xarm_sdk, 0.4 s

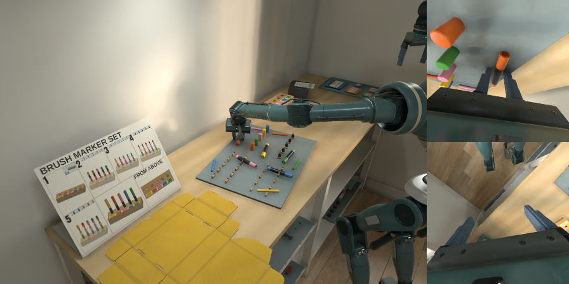R 337 -102 377, 0 0 -100, 0 100 0, 110. L 486 616 27, 39 -18 -90, 43 90 0, 29. Base. Camera -709 1068 795, 82 -22 -53, -27 -96 0
right.set_servo_cartesian([337.3, -102.3, 376.8, 179.9, 0.0, 180.0])
right.set_gripper_position(850)
left.set_servo_cartesian([485.7, 616.5, 27.5, 179.8, 25.3, 154.7])
left.set_gripper_position(227)
base.move(0.0, 0.0, 0.0)

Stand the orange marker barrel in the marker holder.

right.set_servo_cartesian([337.1, -102.4, 376.8, 179.9, 0.0, 180.0])
left.set_servo_cartesian([485.4, 616.3, 24.9, 180.1, 25.4, 154.8])
